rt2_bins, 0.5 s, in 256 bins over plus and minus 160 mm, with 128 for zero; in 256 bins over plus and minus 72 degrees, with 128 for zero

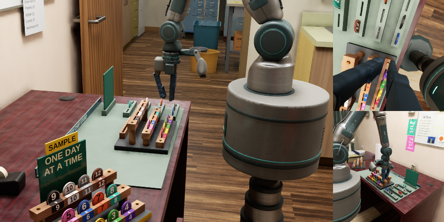R 390 -7 117, 0 1 -100, -99 -17 0, 13. Base. Camera -34 1436 616, 27 -90 -35, -95 -30 3

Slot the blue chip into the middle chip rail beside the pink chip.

0 126 85 101 128 128 128 218 128 128 128
